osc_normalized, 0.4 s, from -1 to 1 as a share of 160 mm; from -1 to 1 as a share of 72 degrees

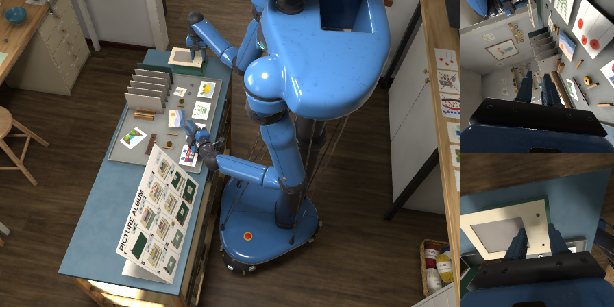R 386 -508 74, 0 0 -100, -100 8 0, 43. L 370 -29 150, 55 -82 -16, 31 37 -88, 22. Base. Camera 134 967 1510, 3 -54 -84, -100 -7 1

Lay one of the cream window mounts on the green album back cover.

[-0.071, 0.000, -0.064, 0.000, 0.000, 0.000, 0.19, 0.000, 0.000, 0.000, 0.000, 0.000, 0.000, 0.53, 0.000, 0.000, 0.000]
